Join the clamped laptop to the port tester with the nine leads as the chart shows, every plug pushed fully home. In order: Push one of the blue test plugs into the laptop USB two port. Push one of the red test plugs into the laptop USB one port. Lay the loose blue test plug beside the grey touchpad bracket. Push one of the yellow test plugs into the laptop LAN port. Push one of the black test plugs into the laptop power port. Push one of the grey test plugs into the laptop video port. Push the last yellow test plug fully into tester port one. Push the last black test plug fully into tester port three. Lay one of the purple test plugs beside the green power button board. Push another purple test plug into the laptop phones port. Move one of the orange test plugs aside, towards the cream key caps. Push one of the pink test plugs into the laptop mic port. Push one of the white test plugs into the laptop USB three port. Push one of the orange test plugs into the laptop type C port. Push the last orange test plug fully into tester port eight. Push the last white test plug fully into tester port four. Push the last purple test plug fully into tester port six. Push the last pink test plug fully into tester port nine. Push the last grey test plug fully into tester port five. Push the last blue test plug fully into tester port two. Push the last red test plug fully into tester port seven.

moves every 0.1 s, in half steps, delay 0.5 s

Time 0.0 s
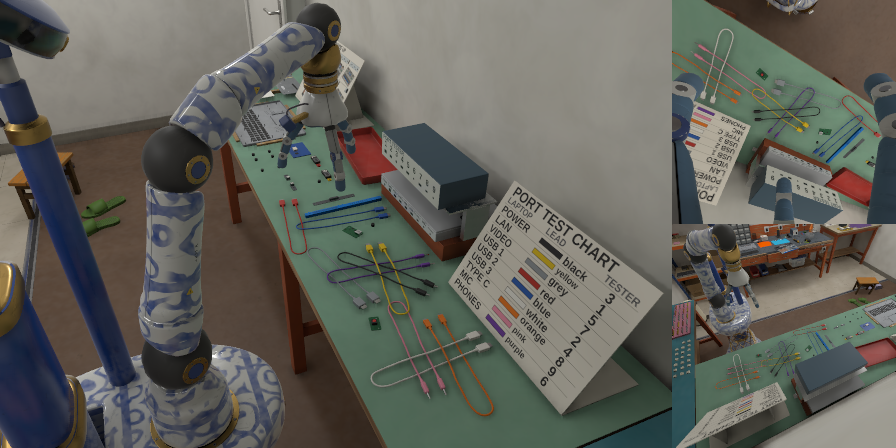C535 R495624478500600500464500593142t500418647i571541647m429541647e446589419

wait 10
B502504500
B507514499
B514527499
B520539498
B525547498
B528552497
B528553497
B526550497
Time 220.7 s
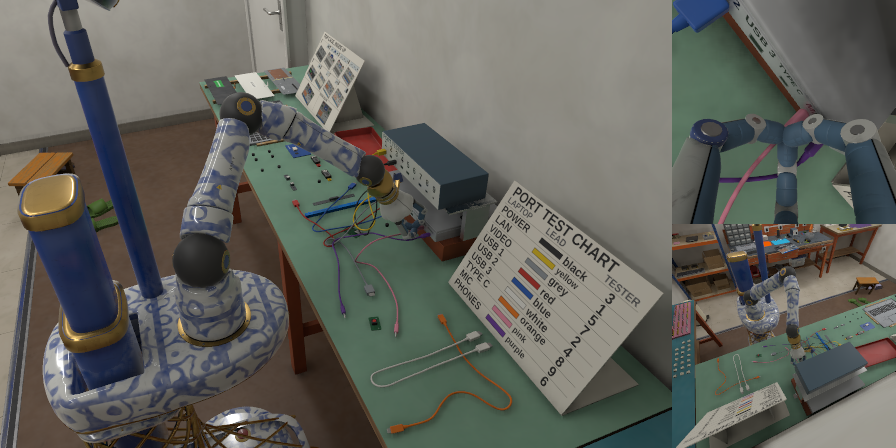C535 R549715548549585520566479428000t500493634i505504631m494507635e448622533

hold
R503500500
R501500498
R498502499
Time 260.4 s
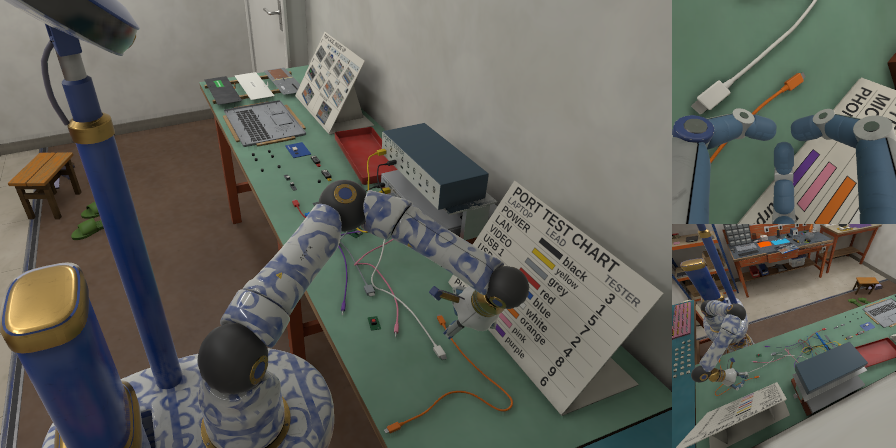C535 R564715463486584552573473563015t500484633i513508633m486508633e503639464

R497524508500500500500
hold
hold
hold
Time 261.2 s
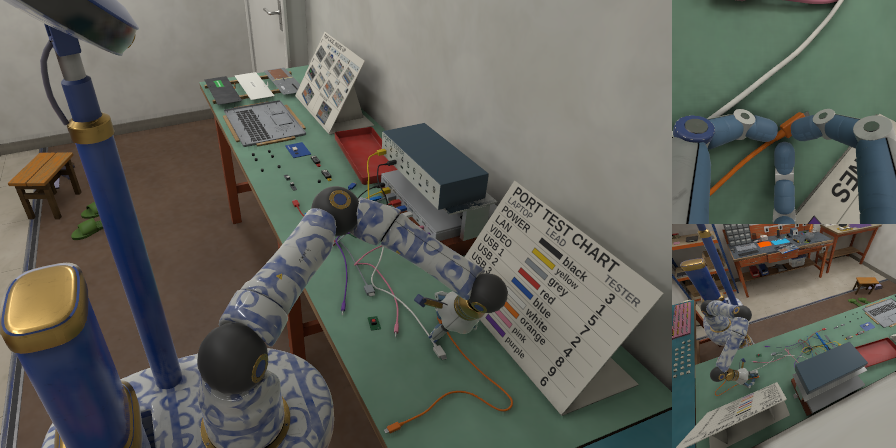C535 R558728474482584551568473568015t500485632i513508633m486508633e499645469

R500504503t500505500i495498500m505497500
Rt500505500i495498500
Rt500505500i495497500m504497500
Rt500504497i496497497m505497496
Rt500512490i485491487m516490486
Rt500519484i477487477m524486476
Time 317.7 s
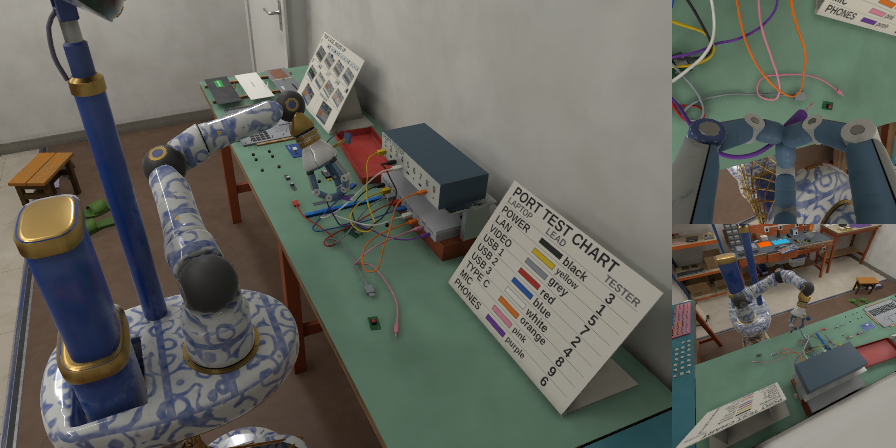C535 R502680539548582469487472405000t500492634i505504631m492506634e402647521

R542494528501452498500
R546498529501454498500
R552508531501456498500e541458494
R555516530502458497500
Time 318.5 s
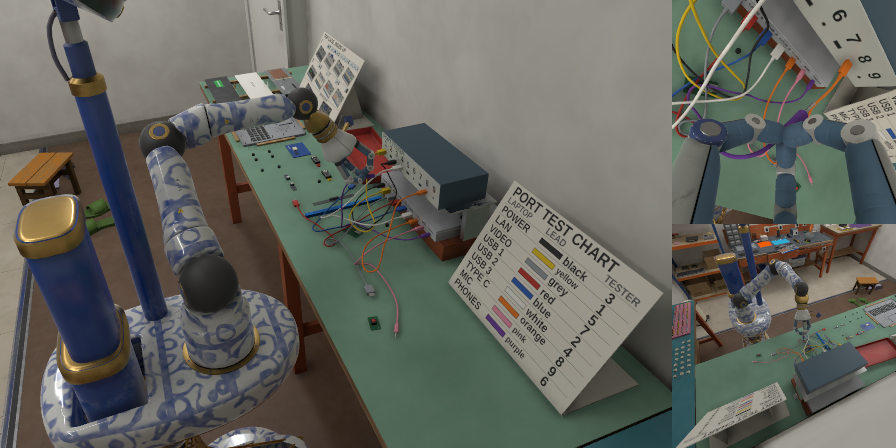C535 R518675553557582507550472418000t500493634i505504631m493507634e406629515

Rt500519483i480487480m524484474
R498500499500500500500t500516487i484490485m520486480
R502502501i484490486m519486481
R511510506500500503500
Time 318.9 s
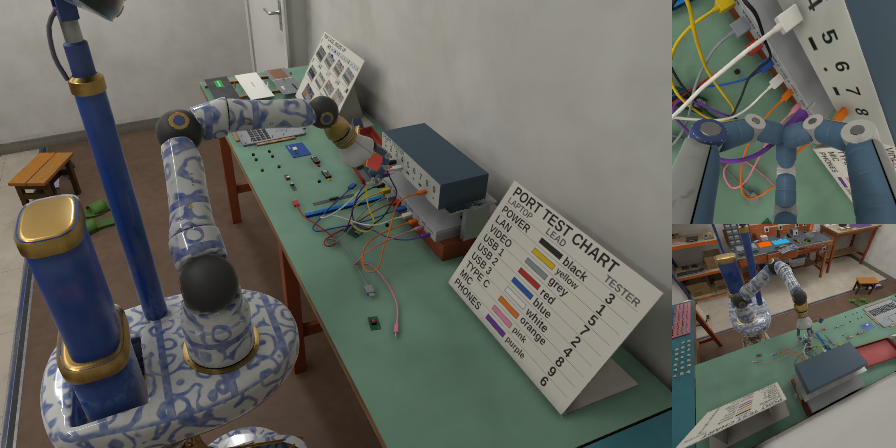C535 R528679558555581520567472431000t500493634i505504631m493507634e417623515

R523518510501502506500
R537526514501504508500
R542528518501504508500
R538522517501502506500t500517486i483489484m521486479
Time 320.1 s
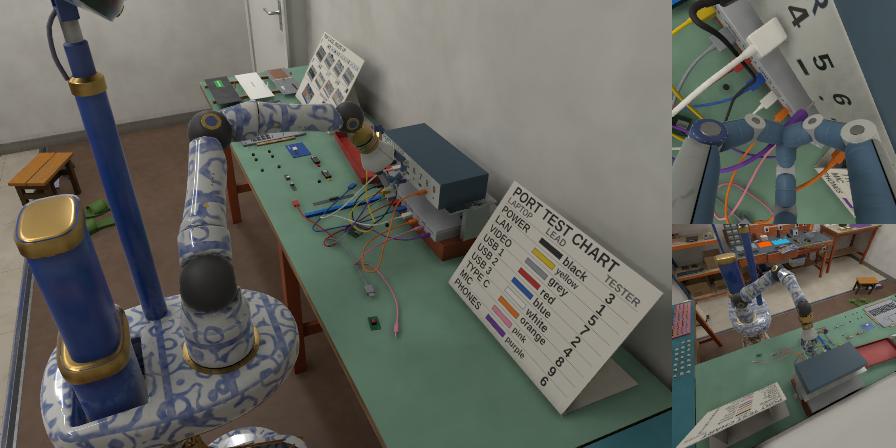C535 R539686563550584520567477430000t500493634i505504631m493506634e432626520

R509498502
R507500501
R508502499
R508504499
R509502502
R510500503
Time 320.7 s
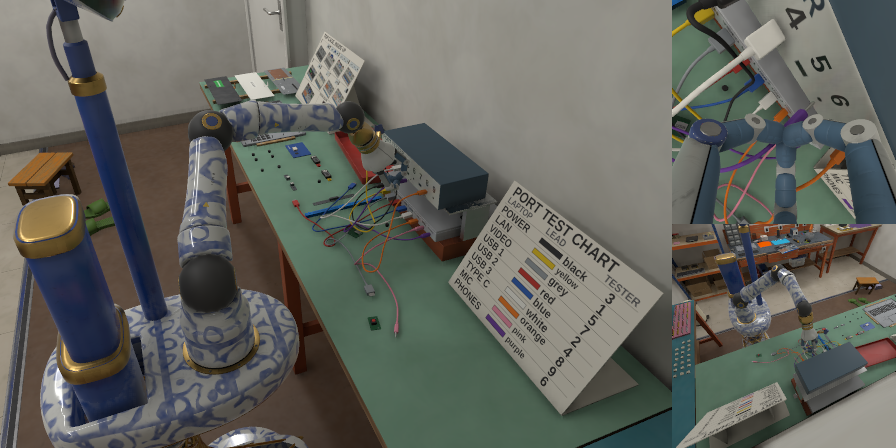C535 R539686563551584520567477429000t500493634i505504631m493506634e432626520

R512500504
R512500504t500518485i482489483m522485477
R515500504t500519483i480488480m523484474e511510506
R515500504t500521481i478487477m525483471
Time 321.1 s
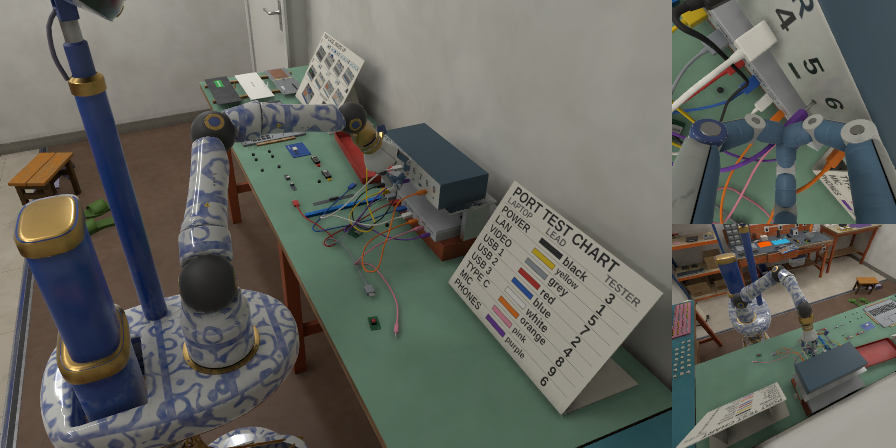C535 R541686563551584520567477429000t500493634i505504631m493506634e433627520

R516500505
R519500505
R521502506
R502500501500500500500
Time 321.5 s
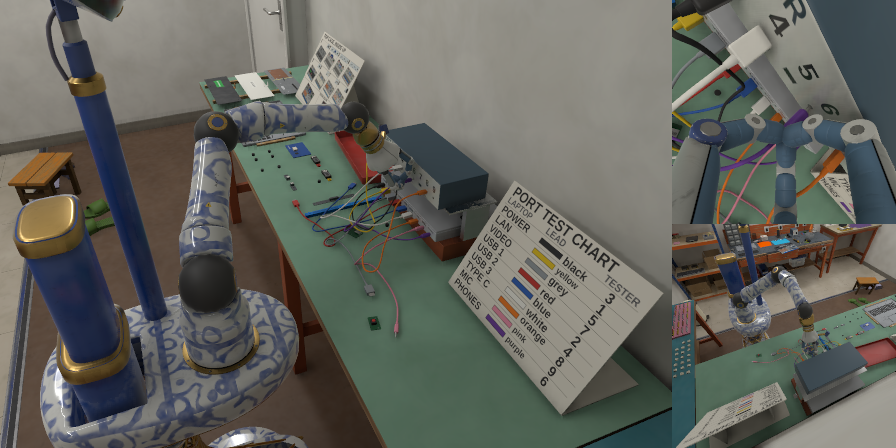C535 R542686564551584520567477429000t500493634i505504631m493506634e435627521

R501502498
hold
hold
hold
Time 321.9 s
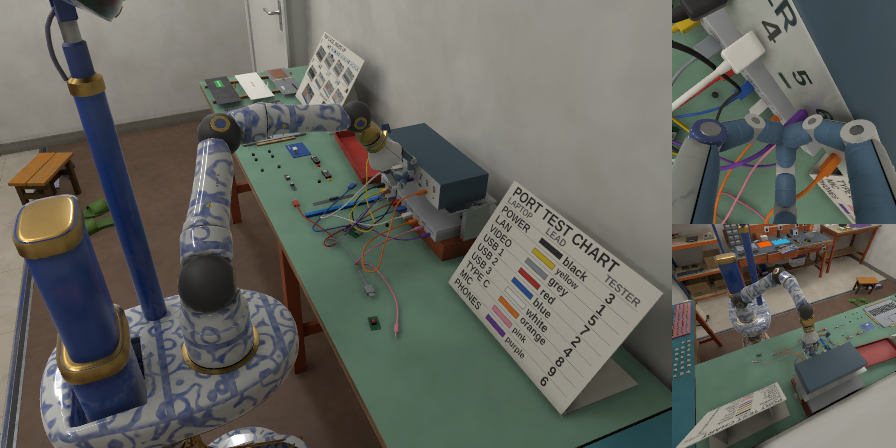C535 R544686564551584520567477429000t500493634i505504631m492506634e437629521

hold
R501500498501500498500
R498500499
hold
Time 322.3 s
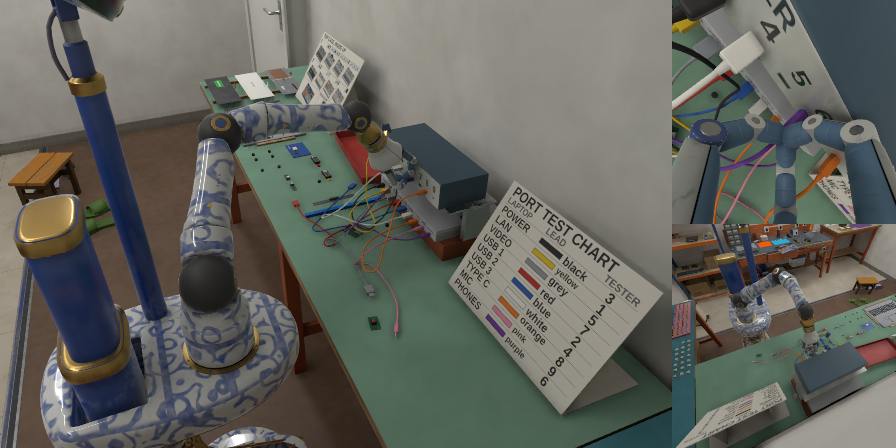C535 R544686564551584520567477429000t500493634i505504631m493506634e436628521

Rt500518485i482489482m522485477
R500500497
Rt500519483i480488480m524484474
Rt500521481i478487477m525483471
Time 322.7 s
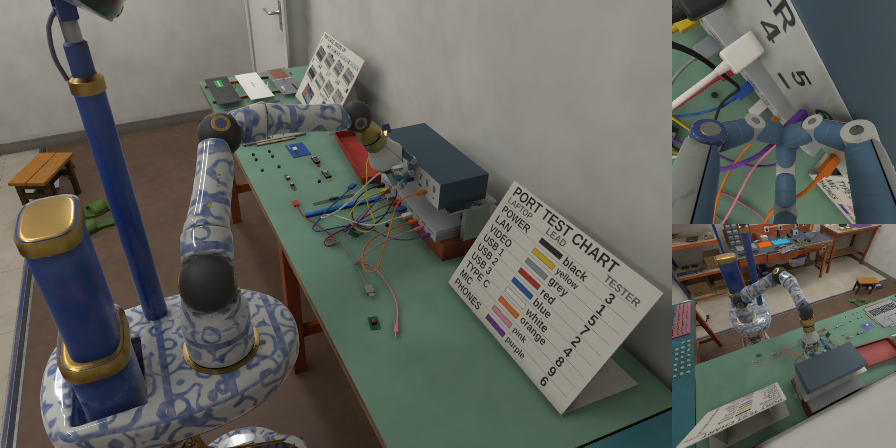C535 R544686564551583521567477429000t500493634i505504631m493506634e436628521

R503500500
R506500502
R510500503
R515502504
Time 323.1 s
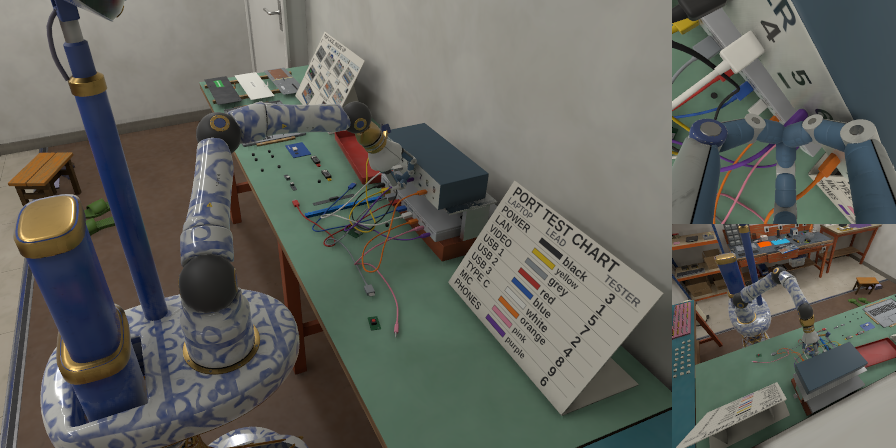C535 R544686564551583521567476429000t500493634i505504631m493506635e436628521

R518502506
R521502506
R503502500500500500500
R503502500
hold
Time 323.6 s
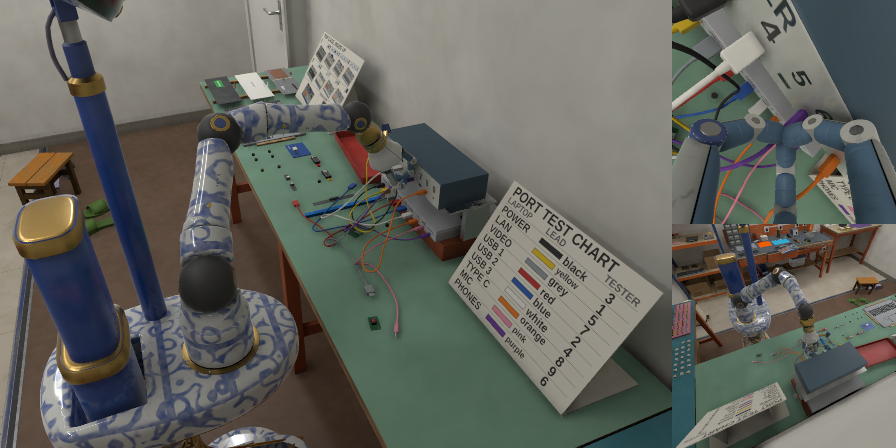C535 R544686564551583521567477429000t500493634i505504631m493506635e436628521

hold
hold
hold
R504502498
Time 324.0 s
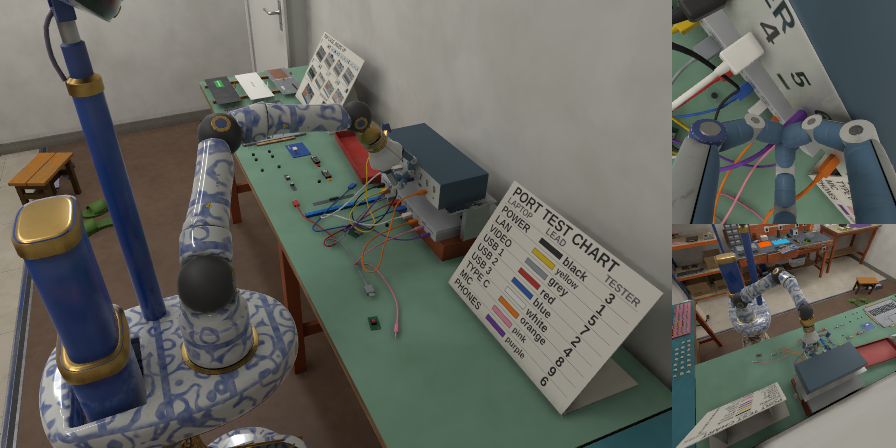C535 R544686564551583521567477429000t500492634i505504631m492506635e437628521

R501502498
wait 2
Rt500519483i481488480m524485474
Rt500510490i490493490m514490485
Rt500499497i502500499m501498495
R501500498t500494498i507503501m496501498
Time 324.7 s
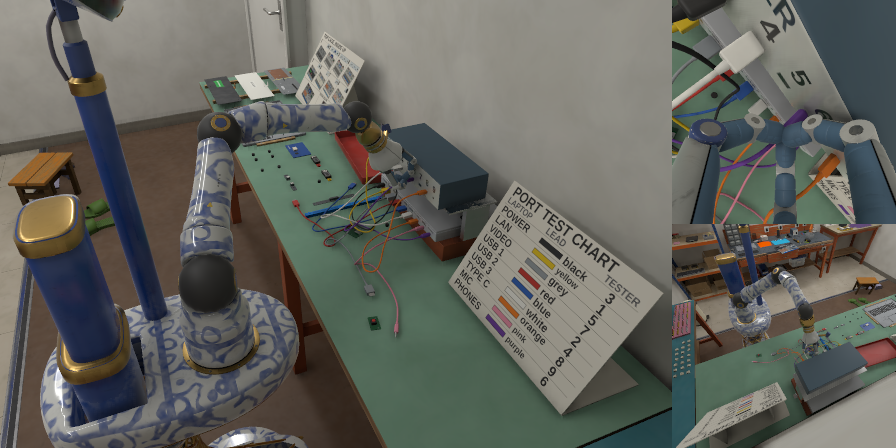C535 R544686564551583521567477429000t500492634i505504631m492506635e436628521

Rt500494499m495501498
Rt500495500i506504503
Rt500498501i505503503m498500501
Ri505503503
R500494500t500501500i505503503
R498484499i505503503
R495470496t500498500i507504502m498501500
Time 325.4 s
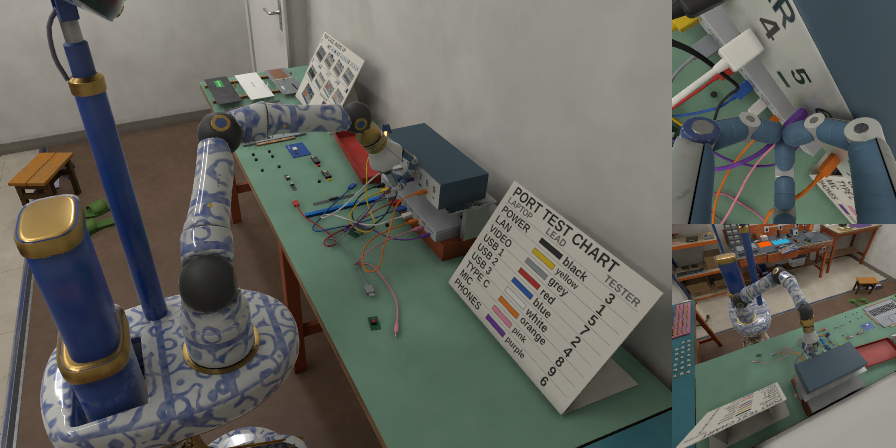C535 R544686564551584520567477429004t500489632i507504630m491506632e436628521

R489456494t500498500i506504501
R485454493i505503500
R482458494i499500499
R487470495i497498499
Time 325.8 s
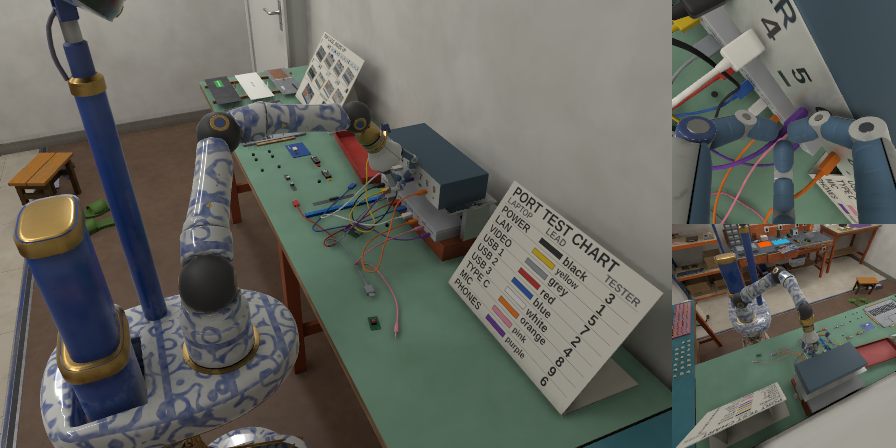C535 R543686564551583521567476429011t500486633i511506633m488506633e436628521

hold
R501496498
hold
hold
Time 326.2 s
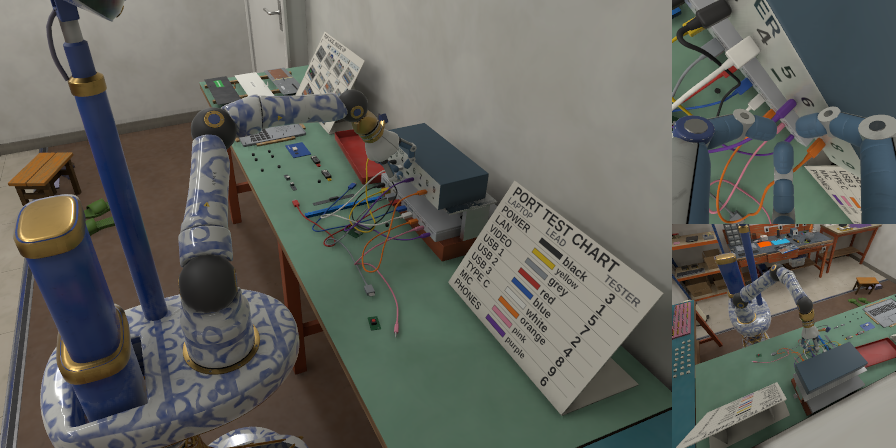C535 R541677563551583521567477429018t500484633i517510634m486507633e434624519

R496496482500514500500
R495492461500528500500e477516510
R494488439500542500500e472524513
R495486425497552500500e476528514
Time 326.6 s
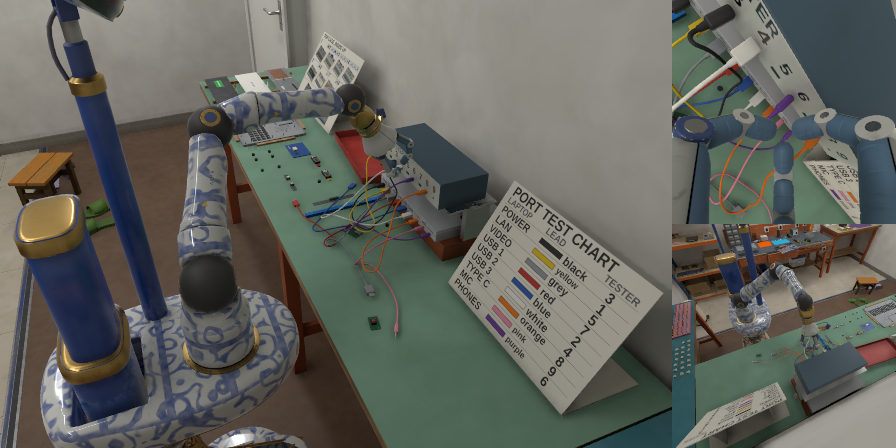C535 R540675562551584521567477429016t500484633i514508633m486507633e433622517

R494486417497558500500e482532516
R494490417497560500500e492536519
R494500419497562500500e500540523
R496508421496562502500e510540523
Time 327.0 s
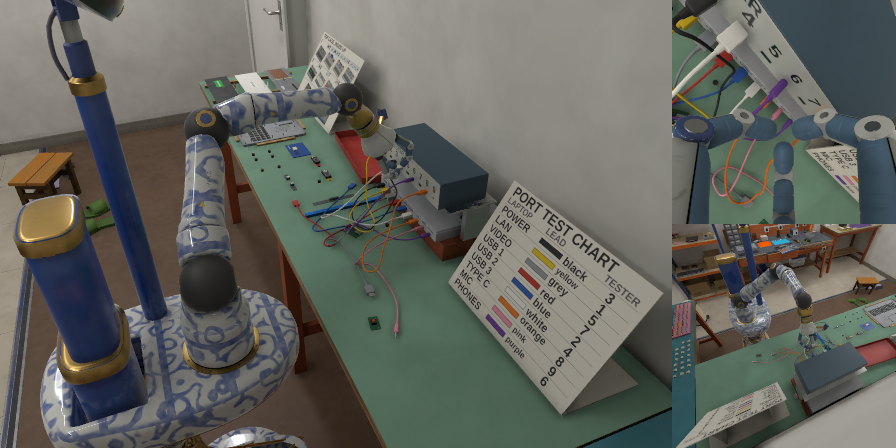C535 R539673557553583514557477421016t500484633i514508633m486507633e431624518

R495516425496560502500e517542524
R494526427496560502500
R496536431497562500500
R496544434499562502500
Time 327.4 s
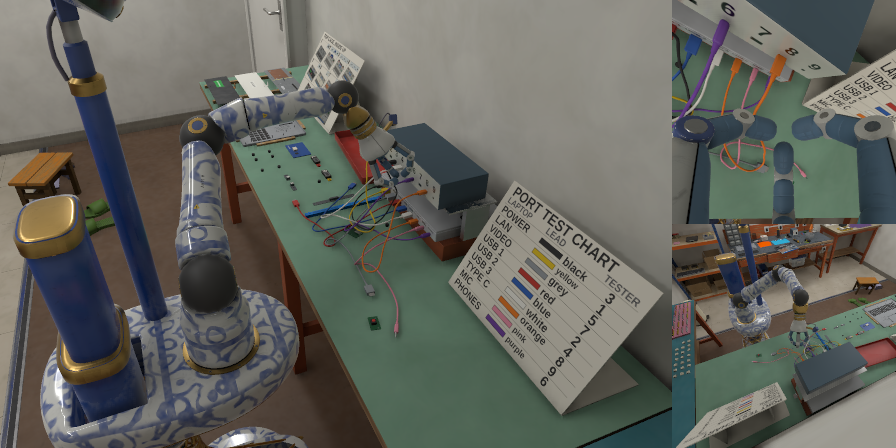C535 R538671539554584492521477405016t500484633i514508633m486508633e427629521

R495554438499560502500
R494562439498560503500
R494568442498560503500
R494570442500560503500e551552512
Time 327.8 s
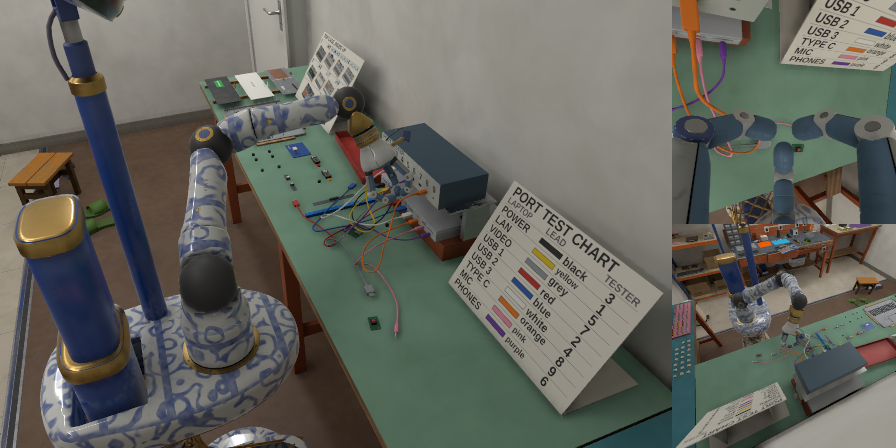C535 R536675524545584469481475405016t500484633i514508633m486508633e429637526

R494570442500560503500
R494570442500560503500
R494572442499558502500
R494572442499552502500
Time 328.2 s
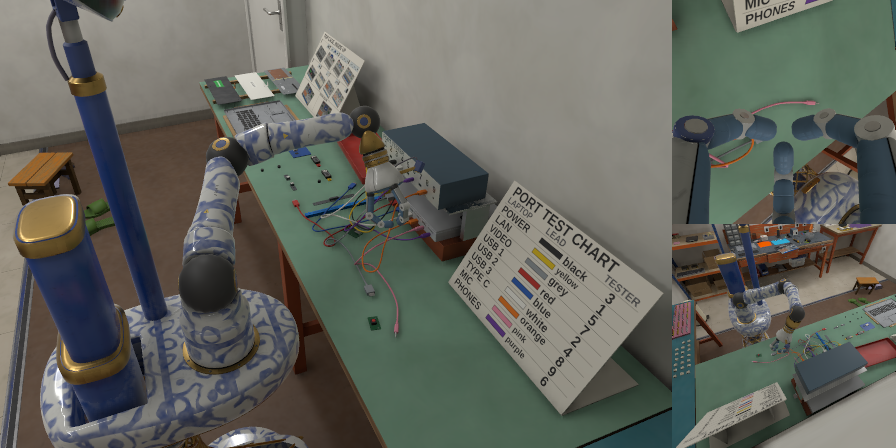C535 R534687510527584452442474422016t500484633i514508633m486508633e436647529

R495562451502538501500
R496548464502522501500
R496528479500510500500
R499510492
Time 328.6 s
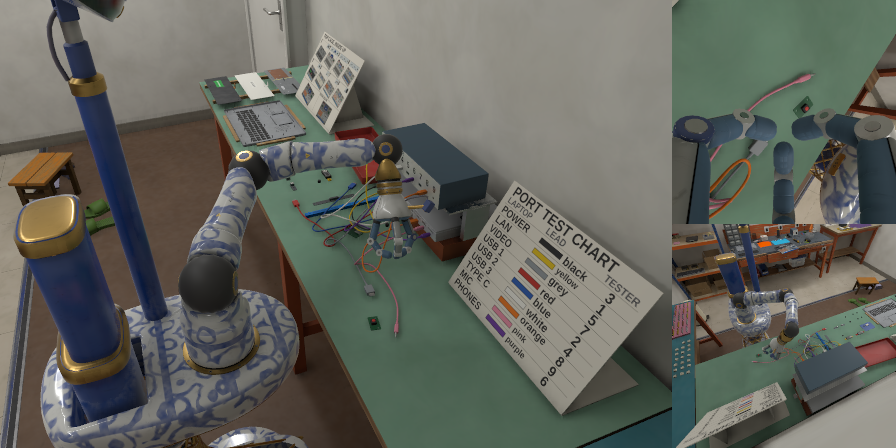C535 R532701498503584446415474454016t500484633i514508633m486507633e447657531

Re499510502
hold
hold
R502514481500492500500
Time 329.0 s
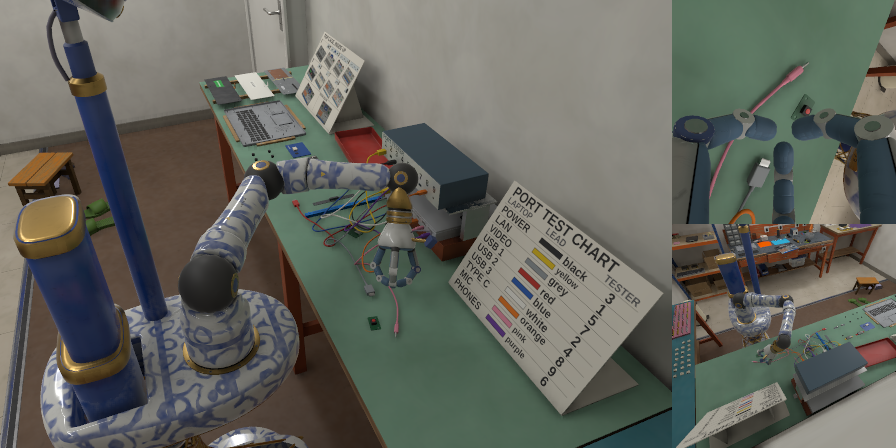C535 R530714489489584447407473476016t500484633i514508633m486508633e456663531

R506528459500484500500
R510546442502478501500
R509556436500478500500
R505554451500484500500
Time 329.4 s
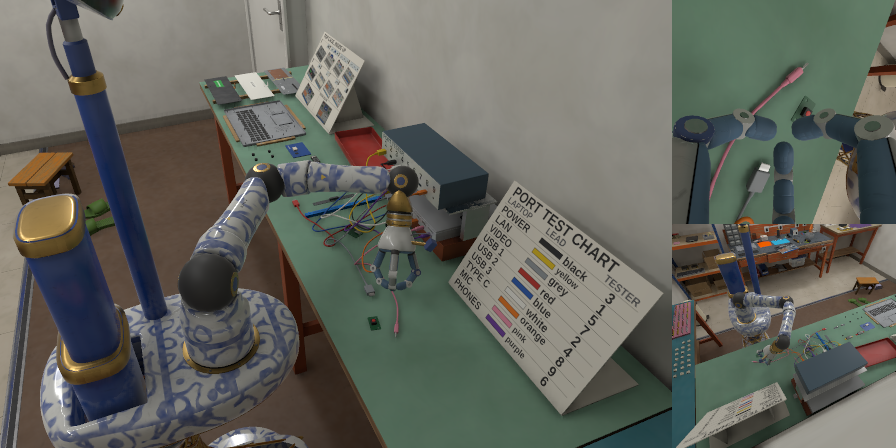C535 R530714488490584447407473476016t500484633i514508633m486508633e456665531

R501544473
R500526490
R500510497
hold
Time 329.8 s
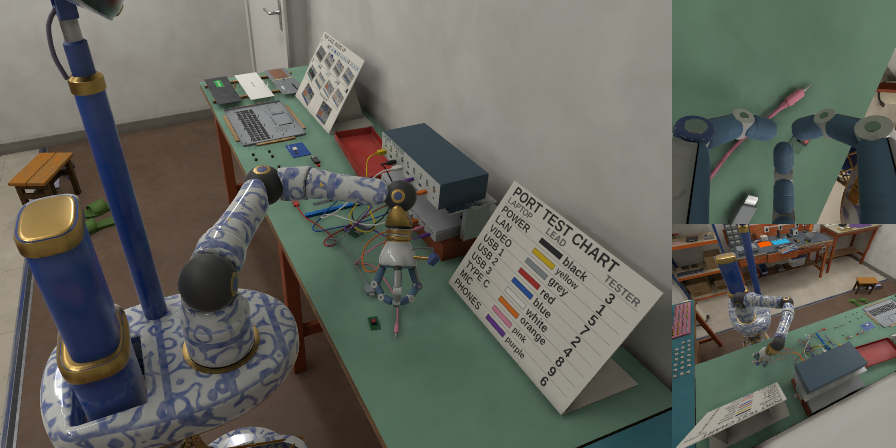C535 R532721479495584446410472465016t500484633i514508633m486508633e455666531

hold
Rt500504501i495497500m504498500
hold
Rt500505500m504497500
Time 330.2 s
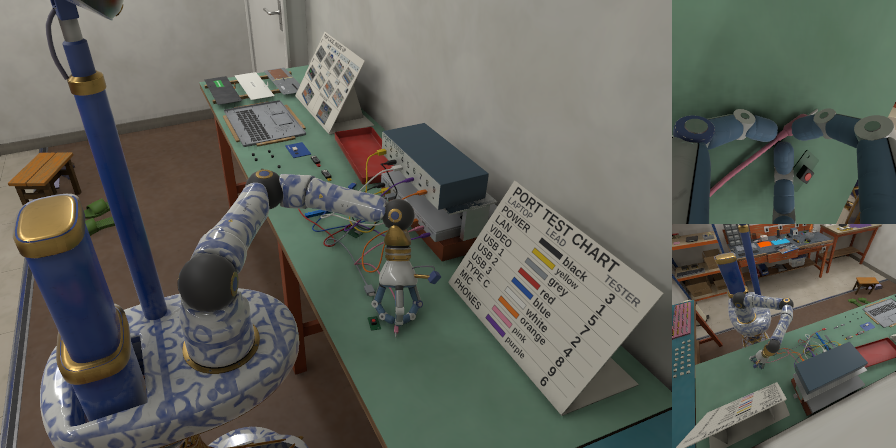C535 R532728474498584446412473461015t500485632i514508633m487508633e456670531

Rt500505500m504497500
Rt500505500i499500500m500499500
Rt500505500
Rt500501499i498500499m502499499
Rt500503497i494497497m506496496
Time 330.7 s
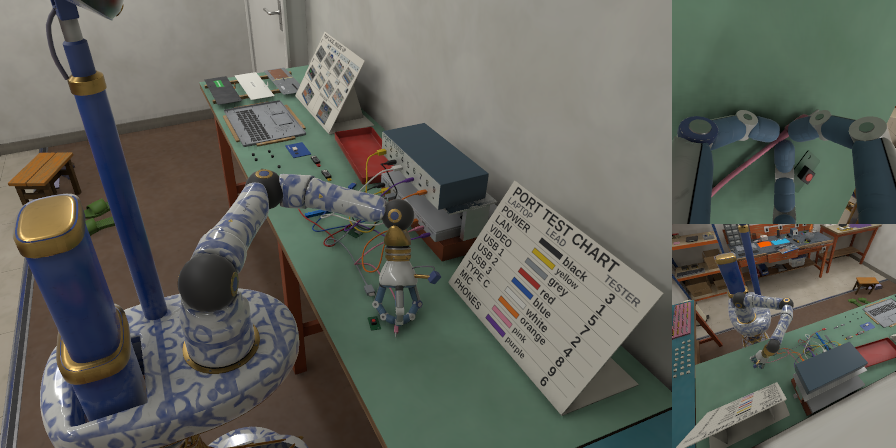C535 R532728474498584446412473461009t500487633i511506633m489507633e455669531

hold
R498502499
R500500497t500504497i494497497m507496496
R500494497t500505496i494497497m508495495
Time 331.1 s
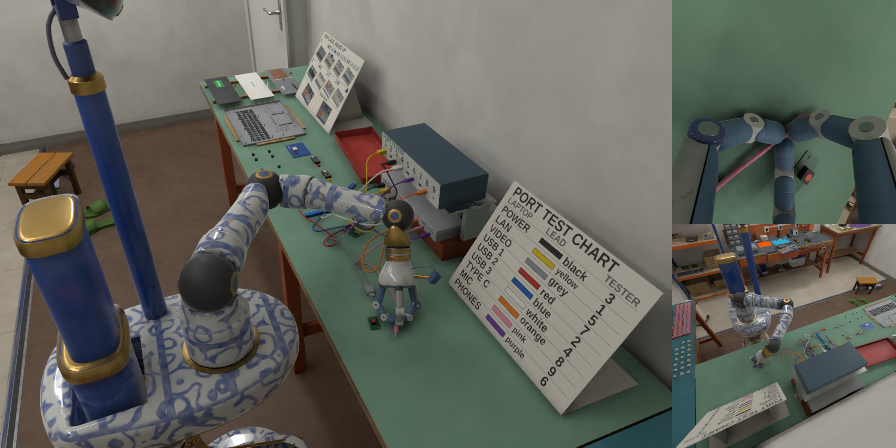C535 R532728474498584446412473461005t500492633i511506633m490506633e456670531

R501488498t500506496i494497497
R500480500t500506496i495498497m508494494e497496500
R500476500t500507495i495497497m509494493e497494500
R500474500i494497496m510494492e497492500
R500480500t500508495i493496496m510493492
R500490500t500508494i493496495m511493491
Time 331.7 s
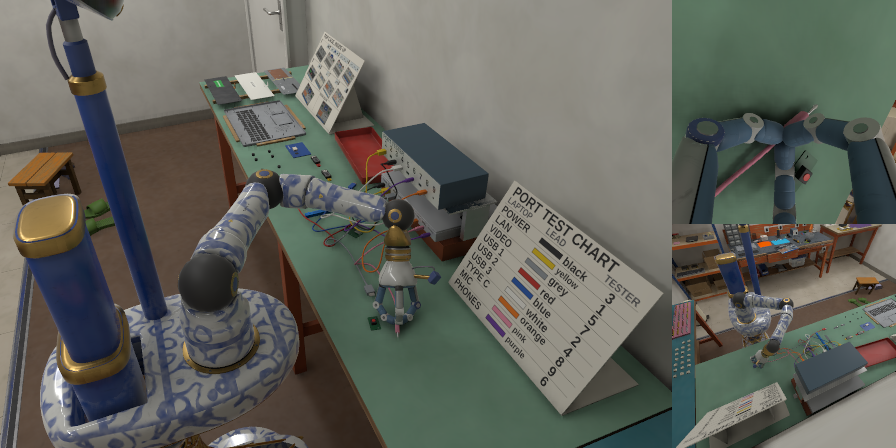C535 R532728474498584446412472461001t500492633i507503630m492506633e456669531

hold
Rt500510493i491495493m512492489
Rm513491489
R502490507500498500500t500511492i490494492m514491488
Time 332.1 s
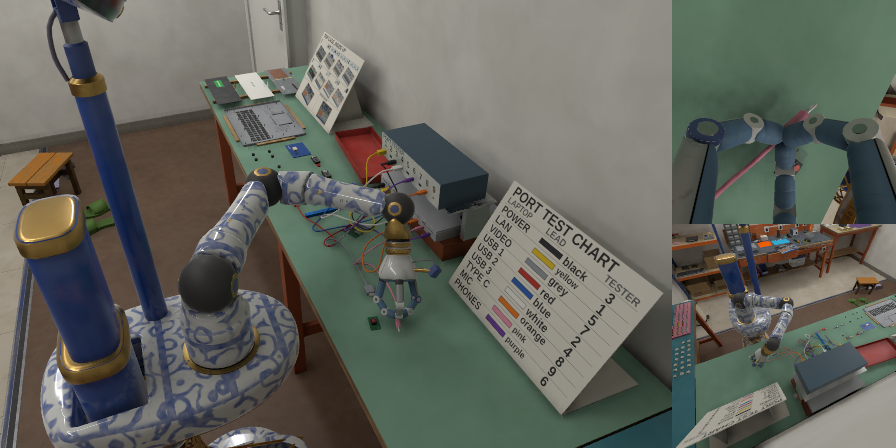C535 R532723474498584446412473461001t500492633i506503630m492506633e455668531

R506470518500492500500
R511444531498488499500t500512491i489493491m515490487
R514424544498484499500i488493490m516489486
R515410552500478500500e484456498
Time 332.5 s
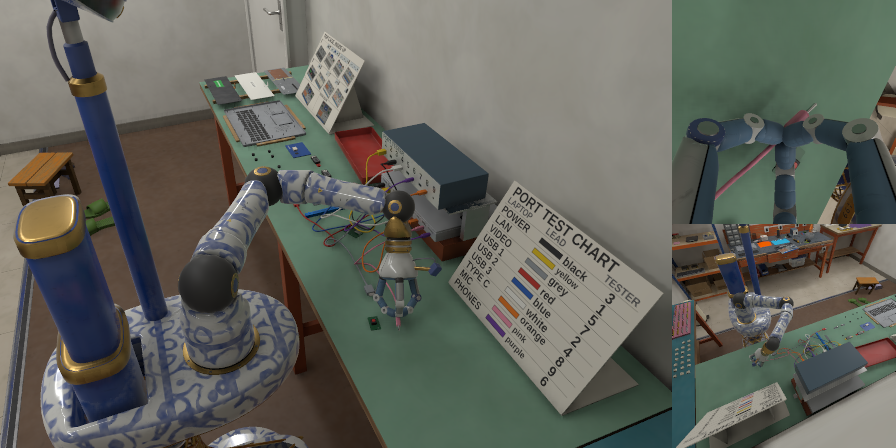C535 R532722474498584446412473461000t500492633i506504630m492506633e455667531

R515404555500474500500t500513490i487492489m517489485e482454496
R511404557500470500500t500514489i486492488m517488483e478456496
R506406558499466502500m518488483
R500404558497462500500t500515488i485491487m519487482
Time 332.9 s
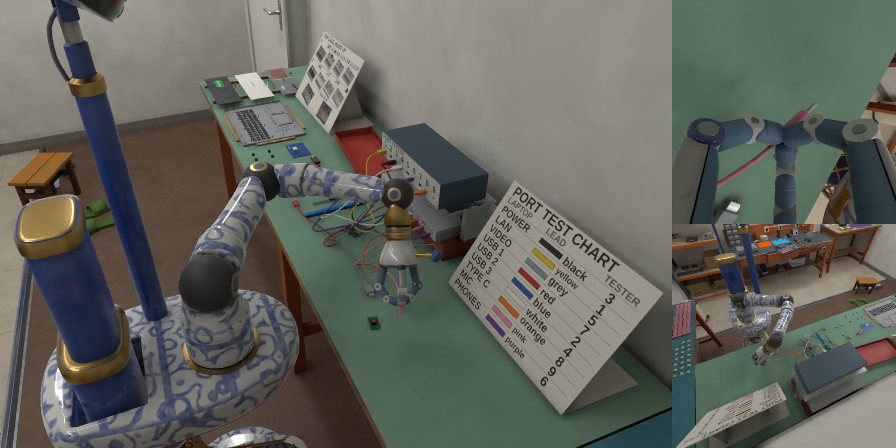C535 R534714479501584445414473456000t500492633i506504630m492506633e454664531

R497404559498460499500i484491486m519487481
R492408562498456499500t500516487i484490485m520487480
R488412564500454500500i483490484
R483422568500454500500t500517486m521486479
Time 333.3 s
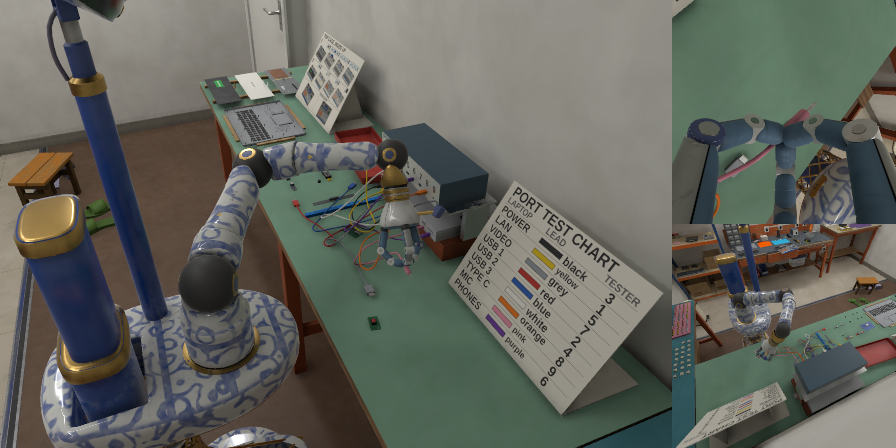C535 R537697489510584447423473442000t500492633i506504630m493506633e450655530

R477434571498452499500i482489483m521486478e450466486
R471450576498452499500t500516487i483490485m520486480e444476487
R464464579500452500500t500515488i484491486m519487481e444478484
R459476582500452500500i485491487m519487482
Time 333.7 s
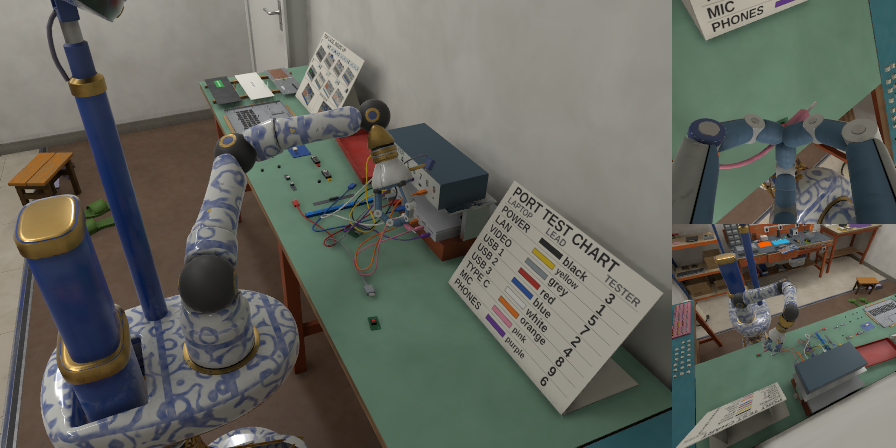C535 R537677502526583451443472423000t500492633i506504630m493506634e442644528

R453488583500452500500t500517486i483490484m521486479
R452496584500450500500t500519484i481489481m523485475
R453500580501452498500t500520482i479487478m525484472
R460506570501452498500
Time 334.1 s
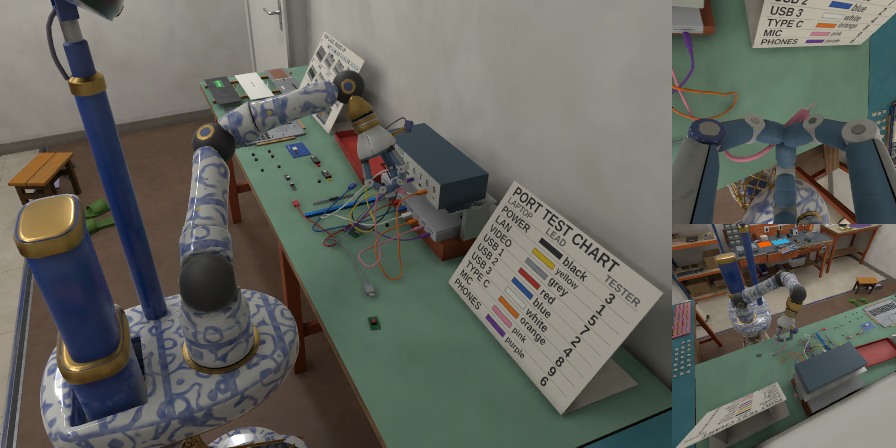C535 R532662519543583464476471407000t500492633i506504631m493506634e431636525

R468510557500452500500
R483516535500450500500
R500524513501450498500e476466469
R521534483501452498500e493454464
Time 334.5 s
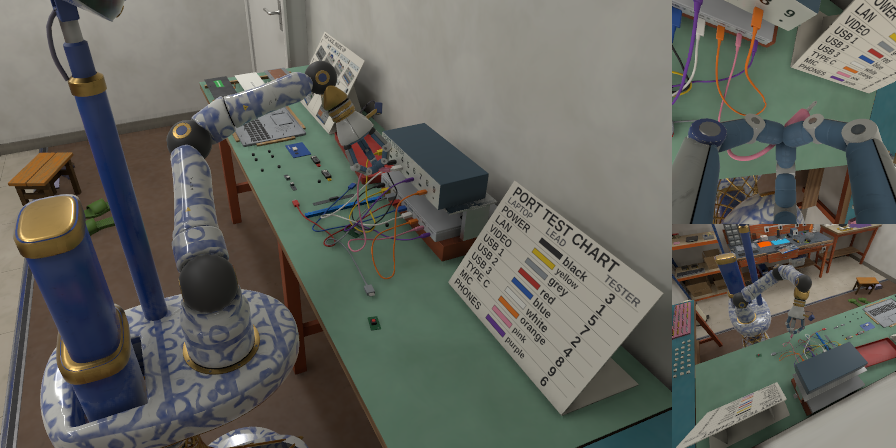C535 R523660537553583480510471405000t500493633i506504631m493506634e419632521

R543544455501454498500e516436457
R560550440503460500500e542428456
R566552442503472500500e563436465
R564548454500482500500
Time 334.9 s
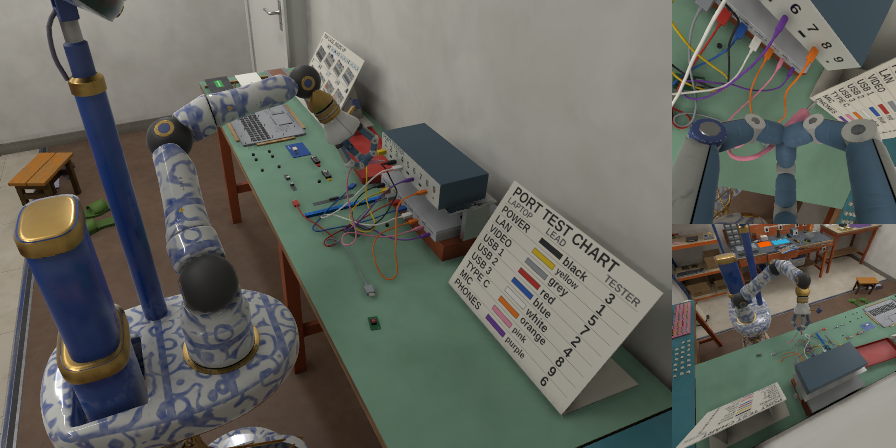C535 R518663548557582500542470414000t500493633i506504631m493506634e410628516

R554538466
R536524480
hold
R502502497t500519484i480488480m523484475
